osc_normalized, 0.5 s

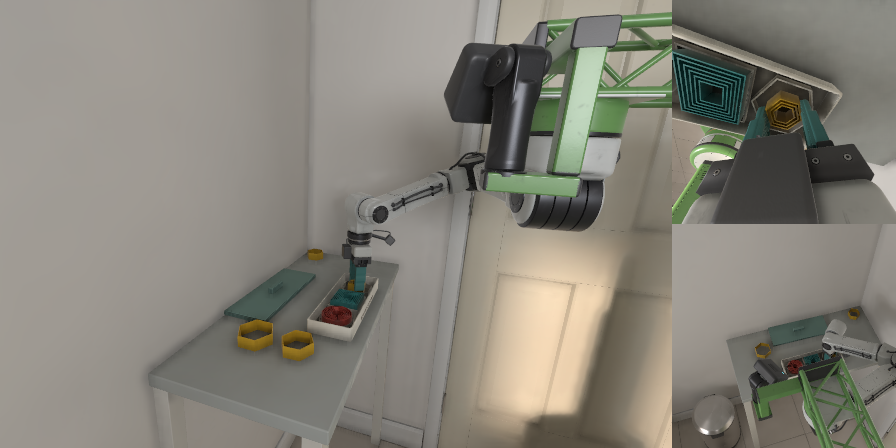R 717 -218 34, 0 1 -100, 50 -87 0, 46. Camera 509 640 434, 30 -92 -25, -95 -32 4

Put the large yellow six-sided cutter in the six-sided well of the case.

[0.000, 0.000, 0.000, 0.000, 0.000, 0.000, -0.44]
